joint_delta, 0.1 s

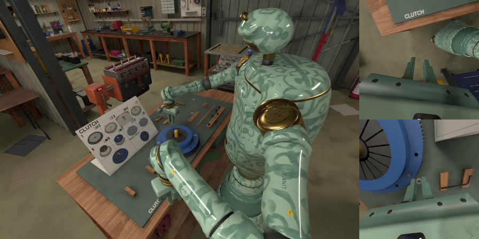R joints 51 38 -54 92 96 -117 13, 481 -244 78, 2 0 -100, 93 -38 1, 14. L joints 64 78 -62 127 122 -113 32, 347 349 208, 0 0 -100, -79 -62 0, 21. Torso joints 418. Base. Camera 249 629 750, 16 -79 -59, -99 -14 -7

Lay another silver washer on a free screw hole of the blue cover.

R476540489607531477502495 L500500500500500499501500 B500500500
